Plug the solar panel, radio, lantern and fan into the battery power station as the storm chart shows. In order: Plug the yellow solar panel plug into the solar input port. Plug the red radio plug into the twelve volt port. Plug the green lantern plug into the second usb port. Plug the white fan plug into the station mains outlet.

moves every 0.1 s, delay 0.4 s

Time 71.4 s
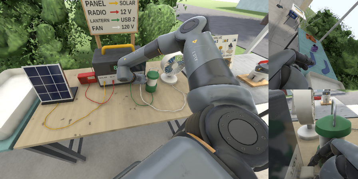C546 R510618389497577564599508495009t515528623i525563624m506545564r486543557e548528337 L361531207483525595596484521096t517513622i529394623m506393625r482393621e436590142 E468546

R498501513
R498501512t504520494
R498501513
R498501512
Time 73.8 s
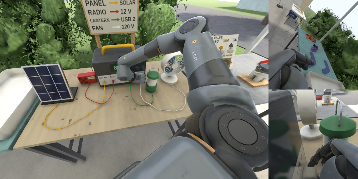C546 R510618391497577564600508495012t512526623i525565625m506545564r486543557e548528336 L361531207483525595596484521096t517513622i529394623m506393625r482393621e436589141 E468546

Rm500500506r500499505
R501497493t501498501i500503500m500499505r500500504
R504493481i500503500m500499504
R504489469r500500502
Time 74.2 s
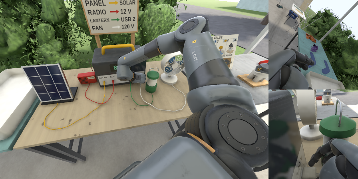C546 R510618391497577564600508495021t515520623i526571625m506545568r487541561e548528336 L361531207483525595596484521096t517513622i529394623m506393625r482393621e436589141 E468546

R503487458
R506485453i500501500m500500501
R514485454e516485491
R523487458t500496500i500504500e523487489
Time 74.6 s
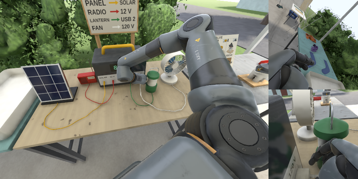C546 R511616385497577564600509495025t516518624i526574625m506544574r487540566e550526335 L361531207483525595596484521096t517513622i529394623m506393625r482393621e436589141 E468546

R533489462
R542491471
R548494482
R546498490
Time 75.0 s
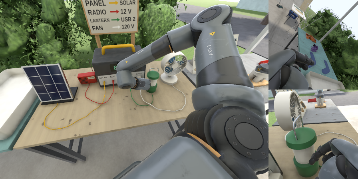C546 R515609366496576564600509495025t516517624i526575625m506544575r487540567e557521332 L361531207483525595596484521096t517513622i529394623m506393625r482393621e436590141 E468546

R539500496
R525500499
R510500500
hold
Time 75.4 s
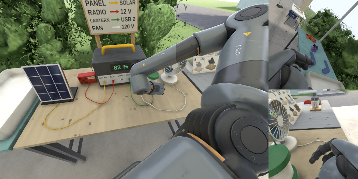C546 R533606355496577564599509495031t516514624i526579625m506544575r487540567e576519324 L361531207483525595596484521096t517513622i529394623m506393625r482393621e436589141 E468546

hold
hold
hold
hold
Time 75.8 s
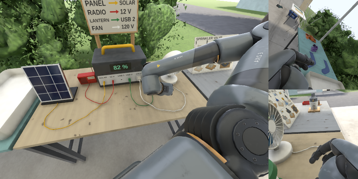C546 R542606354496577564600509495031t516514624i526579625m506544575r487540567e590523315 L361531207483525595596484521096t517513622i529394623m506393625r482393621e436589141 E468546

hold
hold
hold
hold
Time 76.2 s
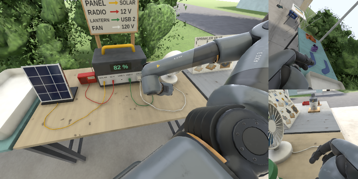C546 R542606354497577564600508495031t516514624i526579625m506544575r487540567e589523315 L361531207483525595596484521096t517513622i529394623m506393625r482393621e436589141 E468546

hold
hold
hold
hold
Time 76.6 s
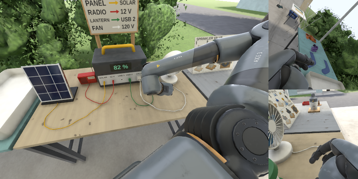C546 R542606354497577564600508495031t516514624i526579625m506544575r487540567e589523315 L361531207483525595596484521096t517513622i529394623m506393625r482393621e436589141 E468546

hold
hold
hold
hold
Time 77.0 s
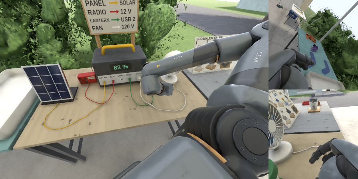C546 R542606354497577564600508495031t516514624i526579625m506544575r487540567e589523315 L361531207483525595596484521096t517513622i529394623m506393625r482393621e436589141 E468546

done
